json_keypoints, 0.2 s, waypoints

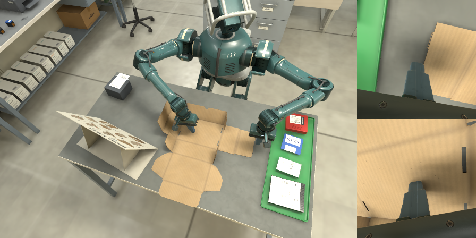R 472 -34 15, 0 31 -95, 3 -95 -31, 0. L 450 301 41, 0 0 -100, 6 -100 0, 0. Base. Camera 1046 216 1059, -49 -28 -83, -37 93 -9
{"right": {"points": [472.5, -71.7, 128.9, 471.7, -24.5, 18.1, 472.4, -43.5, 11.9]}, "left": {"points": [449.2, 301.1, 161.4, 450.2, 291.2, 41.4, 448.9, 311.2, 41.4]}, "base": [0.0, 0.0, 0.000]}

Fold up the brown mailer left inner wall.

{"right": {"points": [473.4, -70.9, 113.2, 471.4, -24.2, 2.2, 472.1, -43.7, -4.1]}, "left": {"points": [450.9, 303.0, 145.4, 450.7, 293.4, 25.4, 449.5, 313.3, 25.4]}}
